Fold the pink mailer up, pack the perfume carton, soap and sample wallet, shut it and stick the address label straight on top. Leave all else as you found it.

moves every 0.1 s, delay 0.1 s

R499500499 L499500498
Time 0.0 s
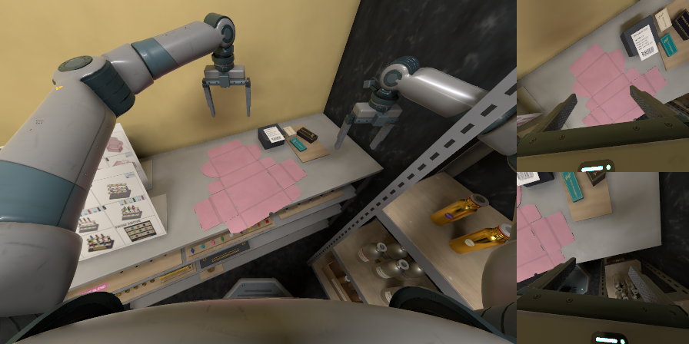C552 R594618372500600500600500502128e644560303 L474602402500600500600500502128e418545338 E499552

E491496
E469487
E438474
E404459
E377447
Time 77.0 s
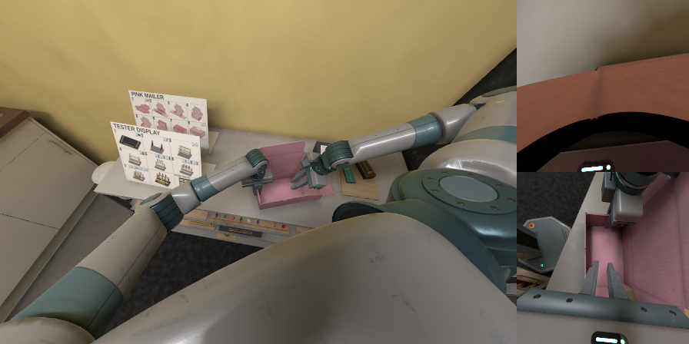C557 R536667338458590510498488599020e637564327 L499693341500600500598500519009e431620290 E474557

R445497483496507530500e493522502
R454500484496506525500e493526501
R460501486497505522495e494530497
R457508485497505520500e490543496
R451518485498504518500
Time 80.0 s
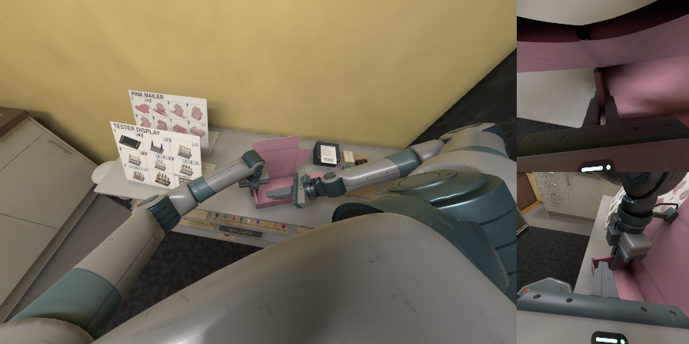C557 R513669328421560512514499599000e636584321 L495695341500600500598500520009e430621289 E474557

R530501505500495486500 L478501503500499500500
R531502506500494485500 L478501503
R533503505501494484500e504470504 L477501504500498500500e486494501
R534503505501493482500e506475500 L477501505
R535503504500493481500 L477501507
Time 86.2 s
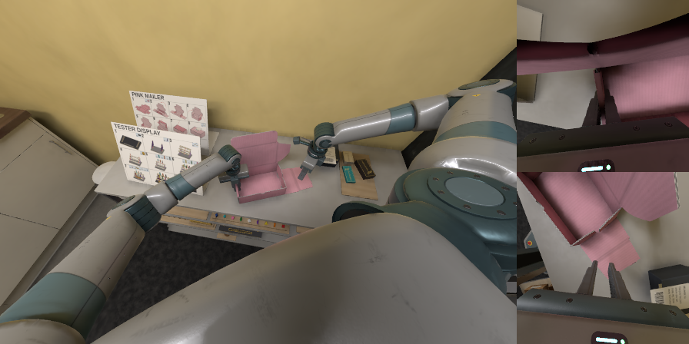C557 R555675357493600501560503580026e629564336 L474696349500600500597500523009e416618288 E474557

R529505520498535496500
R529509520498535497493
R529515519498535497500
R525528517499530497484
R517547512499521498500
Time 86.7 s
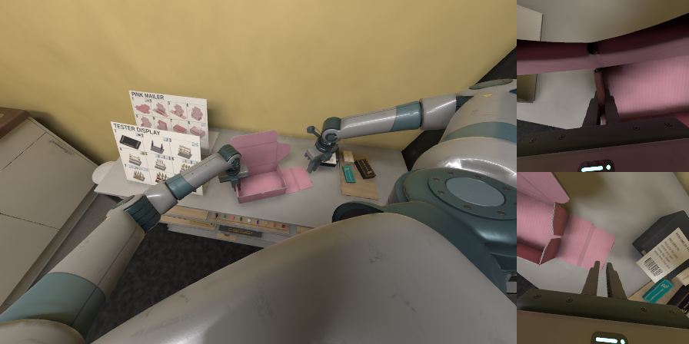C557 R568679366498600500593501537002e631565334 L474696349500600500597500523009e416618288 E474557

R509553506500512499500
R503537502e487513510
Re494503505
R499503500
hold
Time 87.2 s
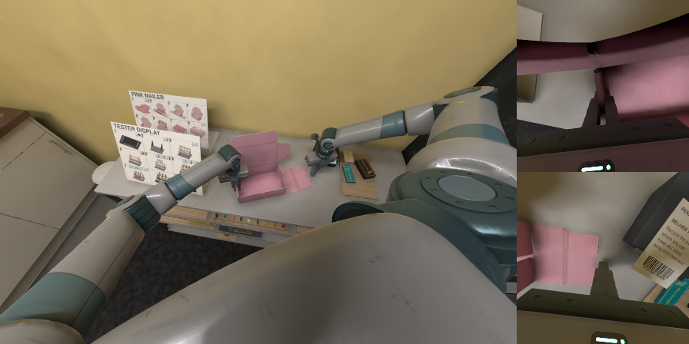C557 R572694369500600500597500522000e627570338 L474696348500600500597500523009e416618288 E474557

hold
hold
R498505500
R496509500
R494509499
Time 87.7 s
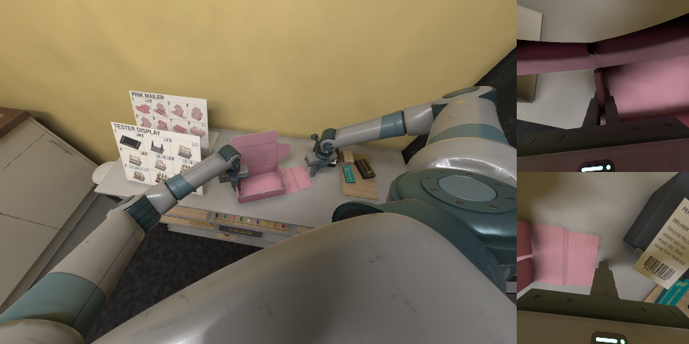C557 R571695369500600500597500523000e626571338 L474696349500600500597500523009e416618288 E474557

R493506498
R493503498
R493501498
R494500499
R495498499499500500500
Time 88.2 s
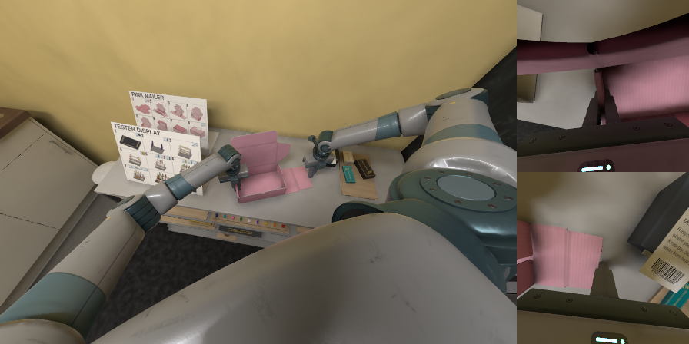C557 R569696368500600501597500522000e624572339 L474696348500600500597500523009e415618288 E474557

R495496499
R495494499
R494492499
R494490499
R493487499
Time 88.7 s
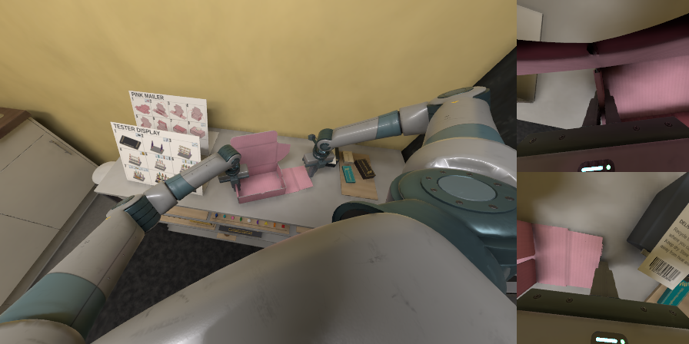C557 R569694368501600500597499522000e624572339 L474696348500600500597500523009e415618288 E474557

R491486498
R490485498
R488485498
R487486497
R486487497
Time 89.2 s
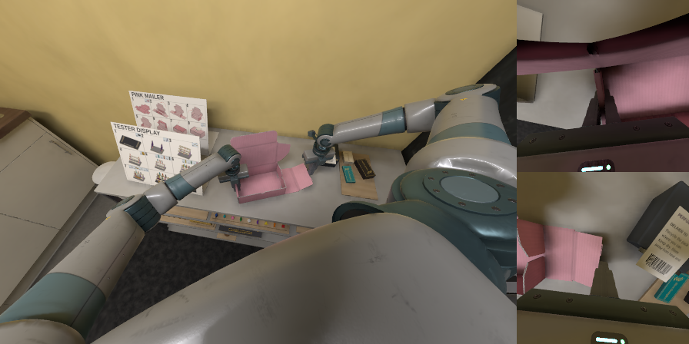C557 R567687368501600500597499522000e626569338 L474696349500600500597500523009e415618288 E474557

R484489497
R482492496
R479495496
R476498495500500502500
R472501494499500506500
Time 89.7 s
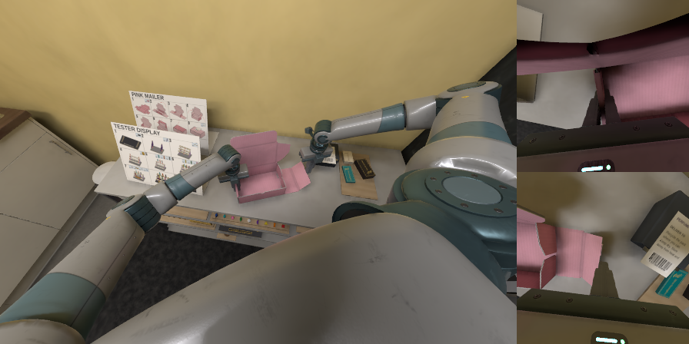C557 R562682367502600500597498522000e625568339 L474696349500600500597500523009e415618288 E474557

R471503493498500510500
R473503493497500513500
R473504493497500516500
R473508493496500518500
R475510494496500517500
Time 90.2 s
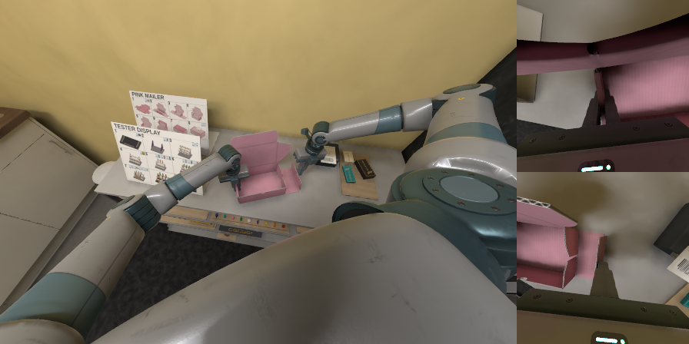C557 R549684364482598496596519522000e625570339 L474696349500600500597500523009e416618288 E474557

R491505498499500506500e499499501
R510497503502500493500
R528494507504500481500
R540497510505500476500
R547504511504500481500
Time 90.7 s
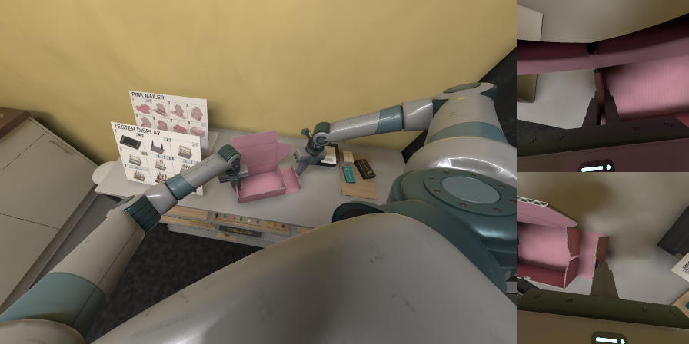C557 R554683365491600498597509523000e624569340 L474696349500600500597500523009e416618288 E474557

R548511511
R535524508
R515533503
R486529497
R468517493e478514516
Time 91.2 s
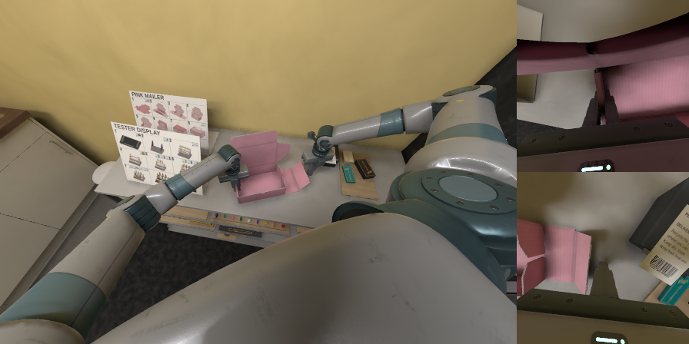C557 R565693367500600499597500523000e624572340 L474696349500600500597500523009e415618288 E474557

R469506494e483507513
hold
R496501498
hold
hold
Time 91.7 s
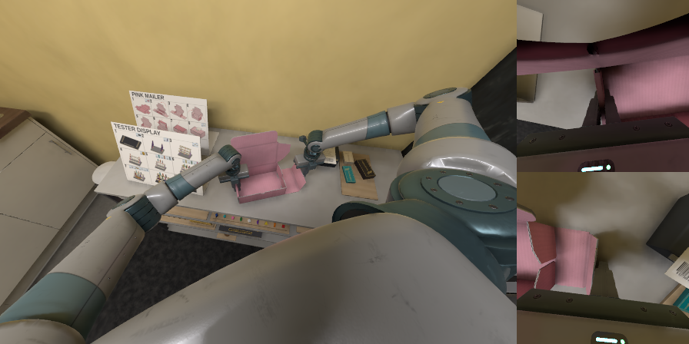C557 R558694366500600500597500523000e620574343 L474696348500600500597500523009e416618288 E474557

R491504498
R484507496
R480508495
R484505496
R489501497
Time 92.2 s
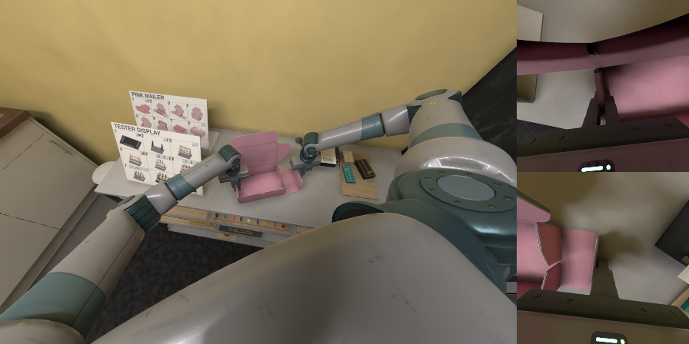C557 R553696364500600500597500523000e616577345 L475696348500600500597500523009e416618288 E474557

R494499499
R496497499
R497494499
R496491499
R496488499
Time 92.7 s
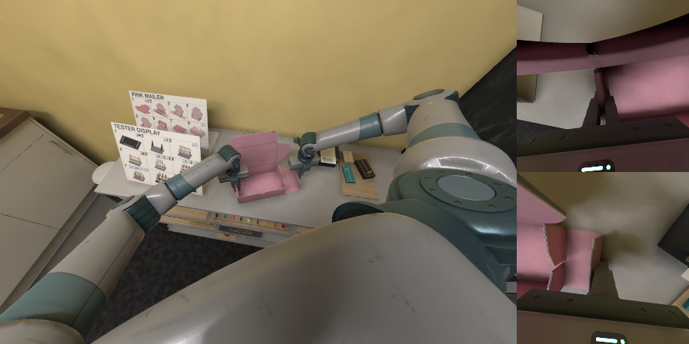C557 R552694364501600500597499523000e616576345 L474696348500600500597500523009e416618288 E474557

R494486499
R493484499
R491483498
R489483498
R488484498
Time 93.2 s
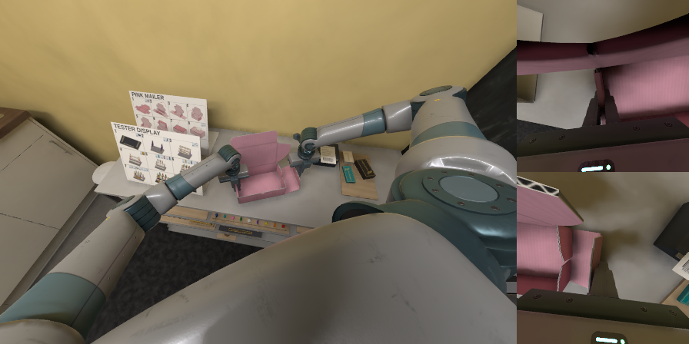C557 R550687364501600500597499523000e617574345 L474696348500600500597500523009e416618288 E474557

R487485497
R485487497
R482490496e493495507
R479493496
R475495495500500502500
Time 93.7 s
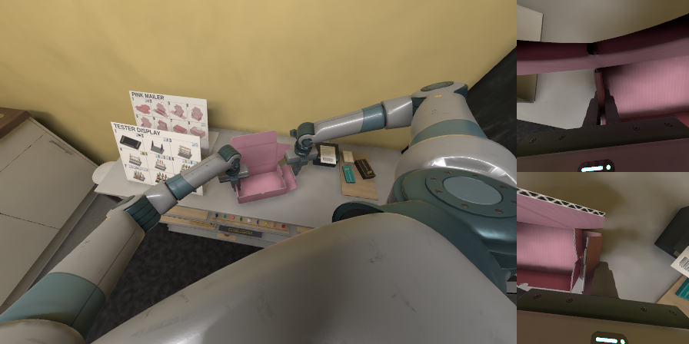C557 R545681363501600500597499522000e615572347 L474696349500600500597500523009e415618288 E474557

R470499493499500506500
R469503493498500509500
R477503495498500508500
R489503497499500505500
R507499501501500498500
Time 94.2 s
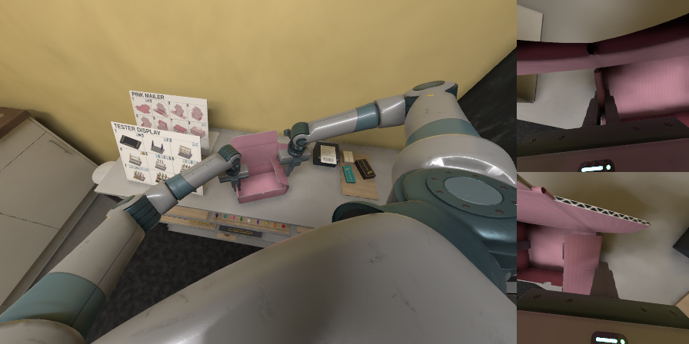C557 R535680360493600498597507523000e613573348 L475696348500600500597500523009e416618288 E474557

R523494506502500494517
R538492511499500503500
R548492514496500515534
R552494515494501524500
R549493515495500525500
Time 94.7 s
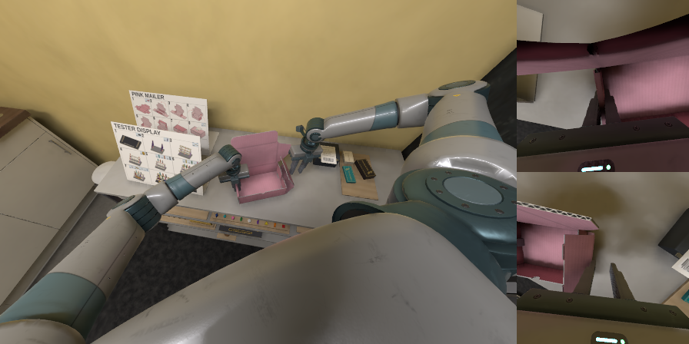C557 R551678364482598494596519522034e628567337 L475696348500600500597500523009e416618288 E474557

R538494514497501521500
R521496510499500512500
R507499504
hold
R499501500500500500500
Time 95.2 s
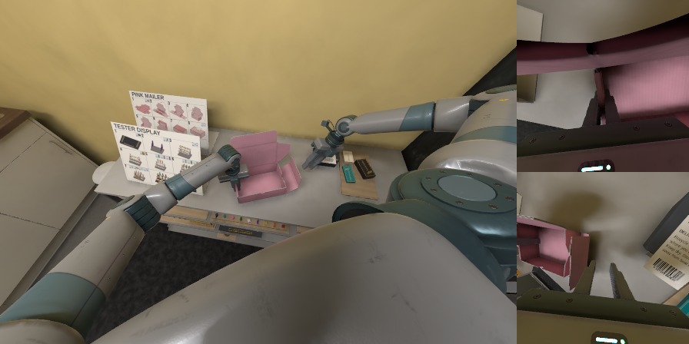C557 R560676368463593492590537521034e636563329 L474696349500600500597500523009e415618288 E474557

hold
hold
hold
R488510497
R477517495
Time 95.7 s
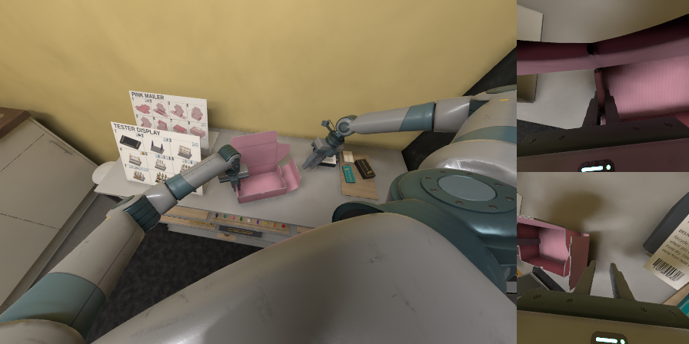C557 R560676368463593492590538521034e636564329 L474696349500600500597500523009e416618288 E474557

R474516494499499501500
R478509495499500503500e490506510
R481504496499500504500e493503507
R479502495499500506500e494503506
R474499494498500508500
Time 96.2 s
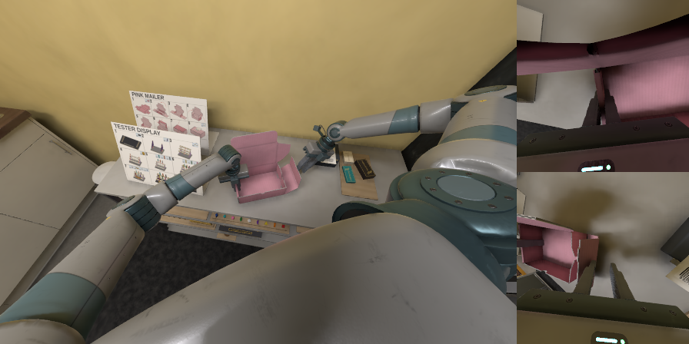C557 R550681366459591490588542520034e631567334 L474696349500600500597500523009e416618288 E474557

R469496493498500509500
R465495492499500507500
R465495492
R465499492
R466502492
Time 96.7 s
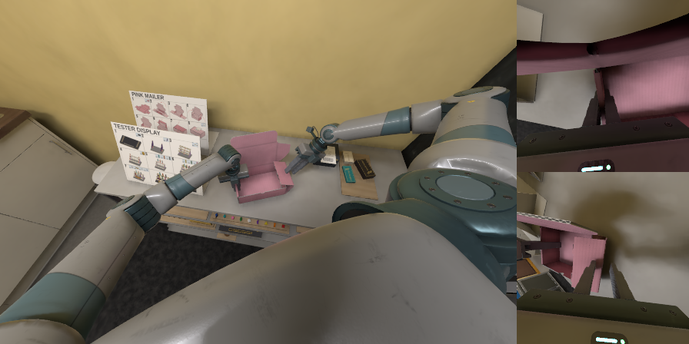C557 R537678363451587489584550520034e629569336 L474696349500600500597500523009e416618288 E474557

R471504493
R477504494500500498500
R485508495501500489500
R491514496504499479500e469502526
R495520499506500472500e458505532
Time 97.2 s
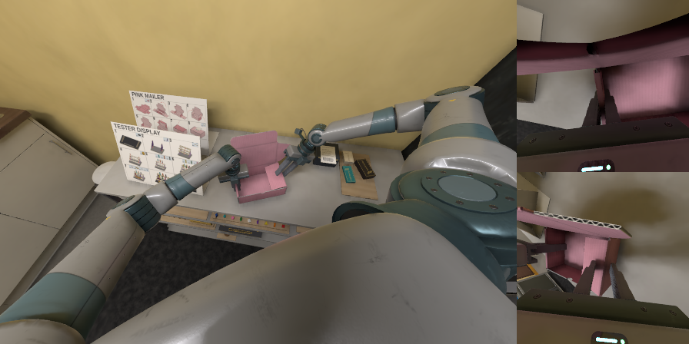C557 R527680360457590489587544520034e622572341 L474696349500600500597500523009e416618288 E474557

R499523501507500470500e450509533
R501524502507500472497
R502525502506500476496
R501523501504500484500
R501520501
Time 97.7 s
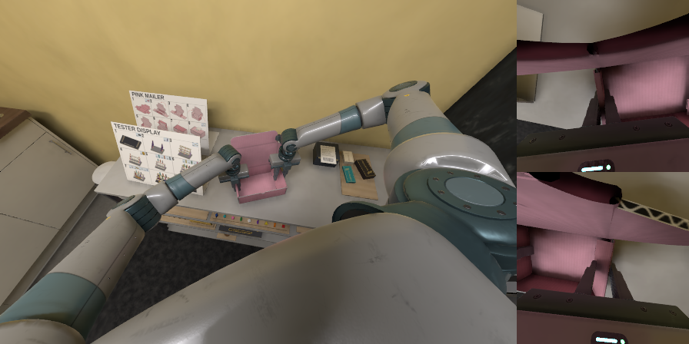C557 R527689360496600499597504523031e603576354 L475696349500600500597500523009e416618288 E474557

R502514500501500497500
R502510499500500499491
R503505500
R503503500500500500490
R505503500500500500490
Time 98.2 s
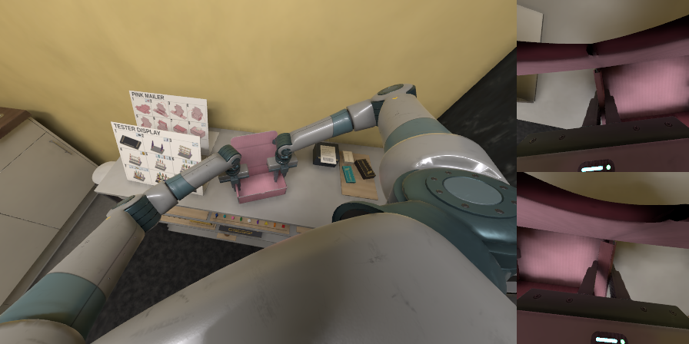C557 R528693361501600500597499523019e598579355 L474696349500600500597500523009e416618288 E474557

R505503500500500500490
R505502500499500500491
R503502500499500500493
R503501500500500500494
R501501500500500500495
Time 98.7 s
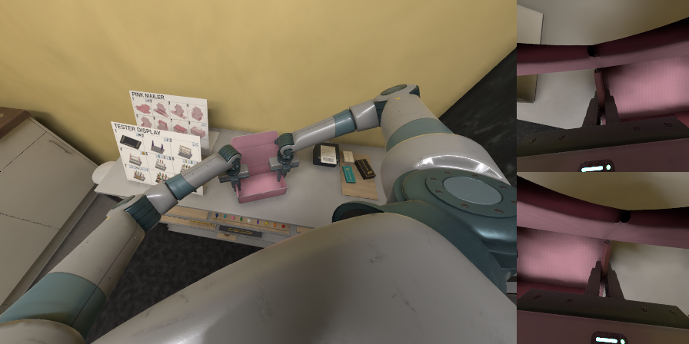C557 R529693361500600500597500523009e599579355 L475696348500600500597500523009e416618288 E474557

R501501500500500500495
hold
hold
hold
hold
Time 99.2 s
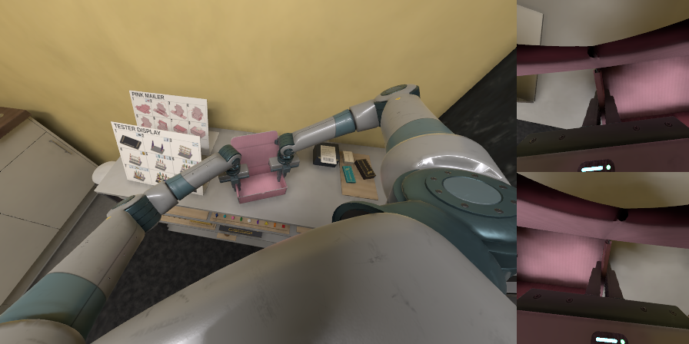C557 R530693361500600500597500523008e600579355 L475696348500600500597500523009e416618288 E474557

L498507498500500501519
L499495499500500500500
L504474501
L504451501
L502435499501501500500e486474515
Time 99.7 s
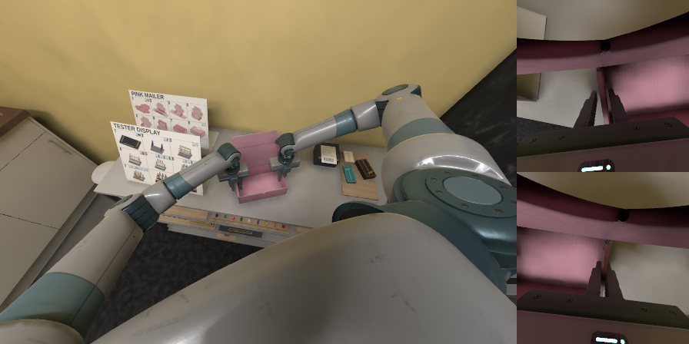C557 R530693360500600500597500523008e601579353 L475691348501600500597500523028e416617287 E474557

L505436497503502500495e486474514
L518451499511509498500
L534469501519516496491
R499501498500500500500 L546486501525521495500
L551495501528523494495
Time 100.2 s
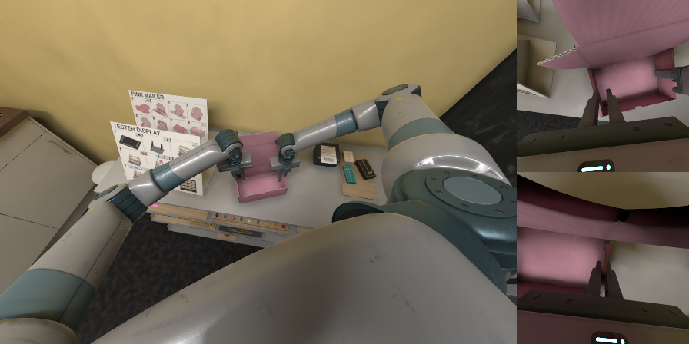C557 R530693360500600500597500523008e600579353 L485668349506598519600493506018e410611290 E474557

L552499500529523494500
L551500500529524493496
L552498500529524493500e499516486
L552498499529524493492e500516486
L554497498529524493500e503517485
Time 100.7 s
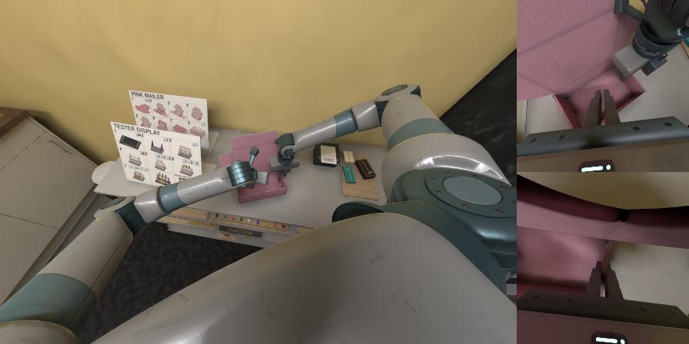C557 R530693360500600500597500523008e600579354 L508667350528580554594490466000e410618284 E474557

R500500499 L554499497528523494500e507520484
L556508499524519495500e518522486
L554520501518515496500e527523488
L538526501511509497500e525519490
R500502499 L517527500505504499500
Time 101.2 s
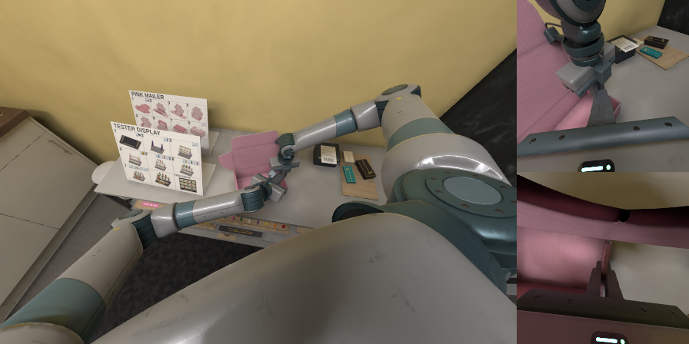C557 R530693360500600500597500523008e600579354 L531671350549557566580500440000e418628278 E474557

R500506498 L501524499500500501500
R501511497 L494523499497499502500
R501513497499500499500 L493525499495498503500
R501515497 L492529499494498504500
R501514497 L492528499
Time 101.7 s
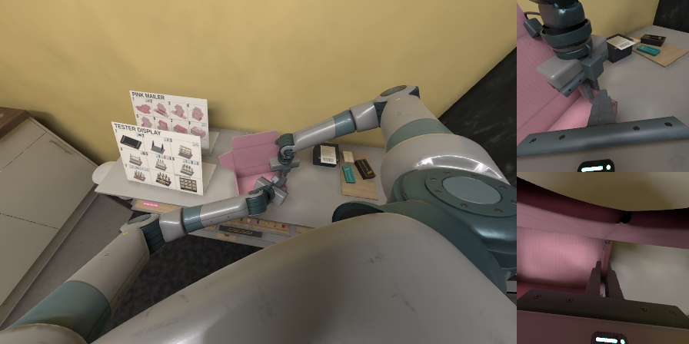C557 R530695362501600500597499523009e600580355 L532676351549557566580500440000e420630278 E474557

R501513497
R501515497
hold
R502516497
hold
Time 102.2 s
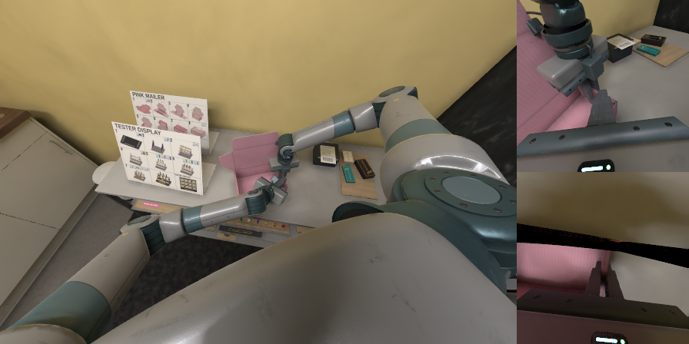C557 R530695363501600500597499523009e599581356 L532676352550556566580500440000e420630278 E474557

hold
hold
R501508498500500500519 L496515499497499504500
R500499500 L498505499499500502500e499495505
R499480501e504485502 L500496500499500501500e498493507
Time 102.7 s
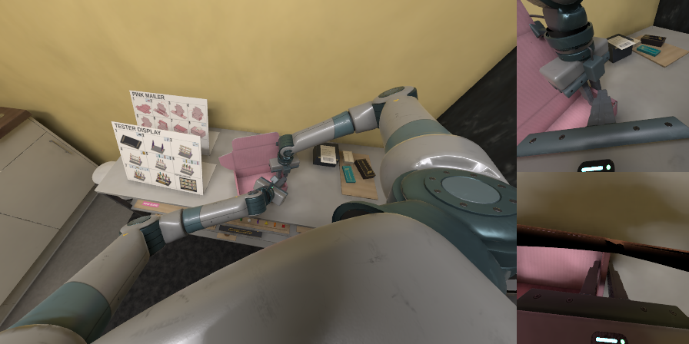C557 R531695361501600500597499523028e599581355 L532676351550555567580500440000e419630277 E474557

R497459501 L497487499499501501500
R499444498 L482473493
R502439497500500500503 L464463487499502503510
R516447496 L449463486495507509508e446447525
R533460498500501499506 L440468491490512515506e443419541
